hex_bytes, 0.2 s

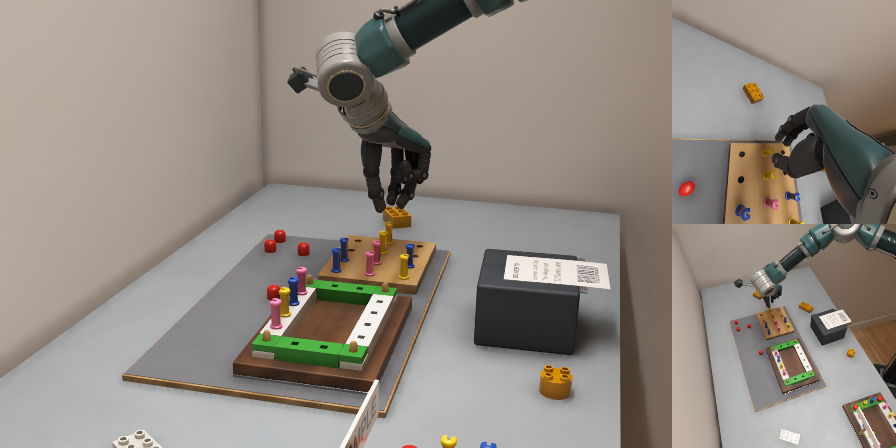R 73 356 1136, 1 100 0, 70 0 71, 18, tips 15 31 124, 24 63 125, 6 64 125, -10 40 66, -22 39 60. Base. Camera 443, 0 33 95, 100 0 0

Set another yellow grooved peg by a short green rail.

80680B86D800800800D19800800800800800800800800800800800800800800800800800800
